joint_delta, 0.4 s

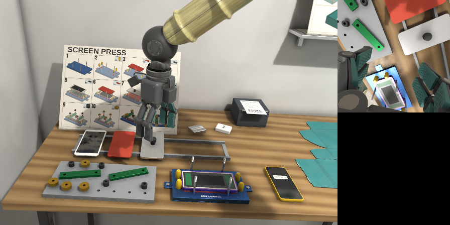R joints 132 14 31 99 -42 -50 21, 761 -77 139, -1 0 -100, 38 -92 0, 86. Torso joints 644. Base. Camera 172 249 533, 76 -47 -46, -49 -87 7

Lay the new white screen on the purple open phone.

R453431500370566463620500 B500500500
